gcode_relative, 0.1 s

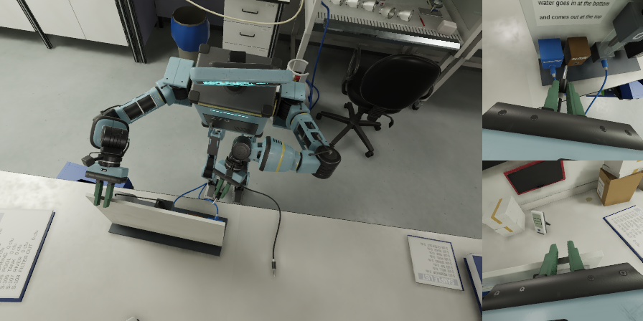R 661 -320 295, 84 0 -54, -1 -100 -1, 20. L 500 31 178, 55 -23 -80, -38 -93 1, 16. Base. Camera 916 91 1123, -52 -1 -85, -17 98 10

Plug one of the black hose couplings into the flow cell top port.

T2 G91 G1 X-0.3 Y-20.3 Z7.7 A0.2 B0.2 C2.2 S0.0
